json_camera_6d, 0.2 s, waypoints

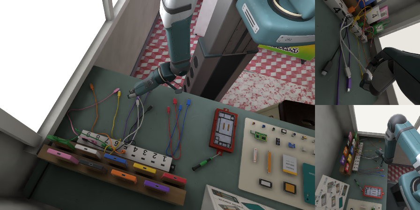R -96 -47 850, -48 20 86, -77 38 -51, 4, tips 17 33 106, 18 59 108, 6 45 63. Base. Camera 1599, 7 -45 -89
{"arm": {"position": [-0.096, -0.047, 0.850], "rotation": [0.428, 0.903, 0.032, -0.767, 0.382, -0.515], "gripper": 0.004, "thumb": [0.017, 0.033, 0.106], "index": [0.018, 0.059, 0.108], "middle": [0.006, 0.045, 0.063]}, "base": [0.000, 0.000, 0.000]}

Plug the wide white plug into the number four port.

{"arm": {"position": [-0.074, -0.034, 0.835], "rotation": [0.389, 0.914, -0.118, -0.796, 0.269, -0.543], "gripper": 0.000, "thumb": [0.018, 0.039, 0.103], "index": [0.020, 0.051, 0.103], "middle": [0.006, 0.045, 0.063]}, "base": [0.000, 0.000, 0.000]}
